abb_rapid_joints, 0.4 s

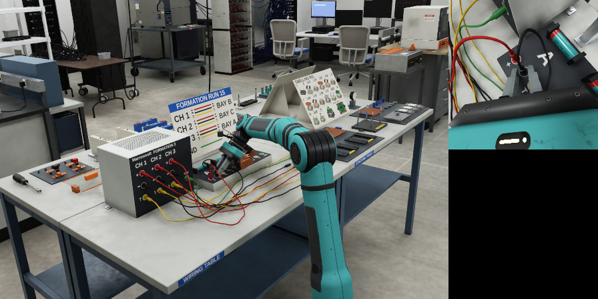R joints 37 12 91 41 85 75, 703 -308 61, 32 57 -75, 87 -49 0, 20. Camera -305 1071 795, 54 -77 -35, -83 -56 -5
MoveAbsJ [37.5,12.2,90.7,41.0,85.3,75.5], vmax, fine, tool0;
g_MoveTo 19.6;

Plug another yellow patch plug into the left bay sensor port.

MoveAbsJ [41.0,12.1,87.8,40.3,89.8,74.8], vmax, fine, tool0;
